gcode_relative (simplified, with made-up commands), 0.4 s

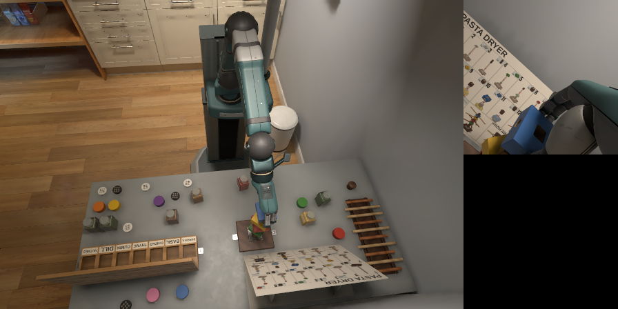R 663 47 341, 6 3 -100, 100 1 6, 51, tips 15 13 124, 21 79 125, 4 79 125. Base. Camera 896 -115 1115, -50 9 -86, 11 99 3

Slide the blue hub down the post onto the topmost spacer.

G91 G1 X0.1 Y0.2 Z-7.6 A0.0 B0.0 C0.0 S36.2
